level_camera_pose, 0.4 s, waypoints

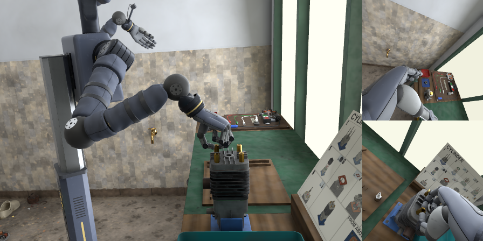R 82 332 877, 0 100 0, 100 0 -1, 2, tips 17 34 106, 19 58 108, 7 45 63, -10 42 57, -22 42 51. L -159 21 1869, 82 54 -17, 1 -32 -95, 96, tips 15 12 123, 21 -106 124, 4 -106 125, -13 -107 122, -28 -104 102. Base. Camera 576, -2 26 97, 100 7 0
R521583469500600500600500499002t500500500i500500500m500500500r500500500l500500500 L460505717582554483501468405096t500500500i500500500m500500500r500500500l500500500 B500500500

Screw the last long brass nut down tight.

R520583470500600500564500424000t501507496i500492495l500501499 L461505717582554483501468405096
